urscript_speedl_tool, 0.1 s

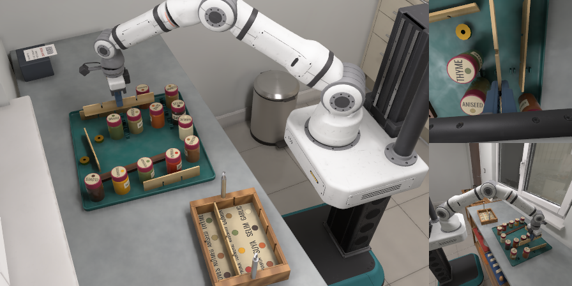R -310 974 1144, -1 100 0, -33 0 94, 3. Base. Camera 1071, 0 71 70, 100 0 0

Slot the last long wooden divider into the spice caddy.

speedl(in_tool([-0.055, -0.164, -0.161, 0.02, -0.06, -0.35]), a=5)
rq_move(254)
set_base([0.000, 0.000, 0.00])
